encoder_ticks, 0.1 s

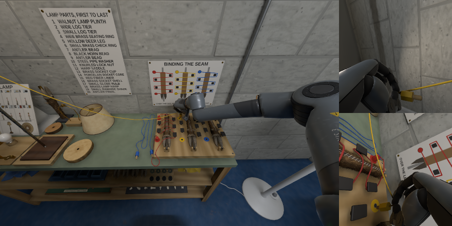R joints 94 52 -113 95 37 -25 52, 704 -76 820, 38 -20 -90, 65 75 10, 0, tips 17 38 107, 24 51 109, 6 44 69, -13 41 62. L joints 71 101 4 73 57 -61 -38, 374 690 1538, 56 80 -20, -66 30 -69, 0, tips 17 -39 108, 24 -50 109, 6 -44 69, -13 -41 61. Torso joints 522. Base. Head 0 40. Camera 135 0 1287, 77 0 -64, 0 -100 0
3120,2637,767,3124,2467,1762,2638,0,17,38,107,24,51,109,6,44,69,-13,41,62,2854,3200,2098,2881,2699,1354,1612,0,17,-39,108,24,-50,109,6,-44,69,-13,-41,61,522,0,0,2048,2047,2502

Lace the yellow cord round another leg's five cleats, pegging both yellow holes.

3120,2637,767,3124,2467,1762,2638,0,17,41,106,24,48,108,6,44,69,-13,41,61,2854,3200,2098,2881,2699,1354,1612,0,18,-43,106,24,-46,107,6,-44,69,-13,-41,62,522,0,0,2048,2046,2502
